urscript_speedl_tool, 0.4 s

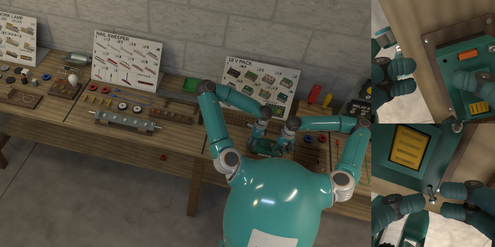R 574 1413 1030, 0 100 1, 98 0 21, 13, tips 0 -16 129, 12 14 130, -12 14 130. L 434 1377 1054, 0 100 0, 56 0 83, 33, tips 0 26 129, 12 -24 131, -12 -24 131. Base. Camera 1485, 5 76 65, 100 -6 0

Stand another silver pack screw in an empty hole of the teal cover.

speedl(in_tool([-0.004, 0.000, -0.001, -0.01, -0.01, 0.16]), a=5) # right
rq_move(228) # right
set_thumb([0.000, 0.000, 0.000]) # right
set_index([0.000, 0.000, 0.000]) # right
set_middle([0.000, 0.000, 0.000]) # right
speedl(in_tool([0.000, 0.000, 0.000, 0.00, 0.00, 0.00]), a=5) # left
rq_move(187) # left
set_thumb([0.000, 0.000, 0.000]) # left
set_index([0.000, 0.000, 0.000]) # left
set_middle([0.000, 0.000, 0.000]) # left
set_base([0.000, 0.000, 0.000])
